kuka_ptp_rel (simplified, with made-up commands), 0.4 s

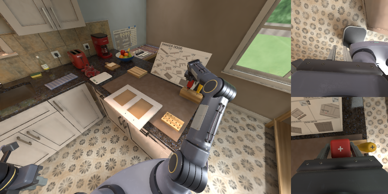R joints 37 40 15 50 -49 58 44, 577 -640 1095, 26 -45 -85, -87 -50 0, 66. L joints 27 -28 5 127 -17 74 -18, 203 330 1126, 0 0 -100, 1 -100 0, 22. Torso joints 580. Base. Head -19 45. Camera 49 -28 1597, 67 -23 -71, -33 -94 0

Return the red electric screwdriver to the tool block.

R: PTP_REL {A1 -1.82, A2 -7.79, A3 1.86, A4 4.68, A5 -0.10, A6 5.12, A7 1.27}
